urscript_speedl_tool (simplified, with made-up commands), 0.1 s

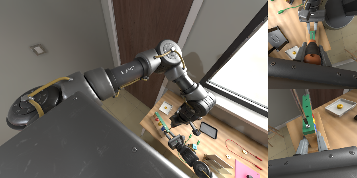R 272 797 176, -37 47 80, 91 0 42, 24. L 270 601 179, 0 100 0, -98 0 -18, 33. Base. Camera 870, 0 79 62, 100 0 0

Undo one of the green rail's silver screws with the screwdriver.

right: speedl(in_tool([0.000, 0.000, 0.000, 0.00, 0.00, 0.00]), a=5)
right: rq_move(214)
left: speedl(in_tool([0.000, 0.000, 0.014, 0.02, -0.01, 0.60]), a=5)
left: rq_move(255)
set_base([0.000, 0.000, 0.00])
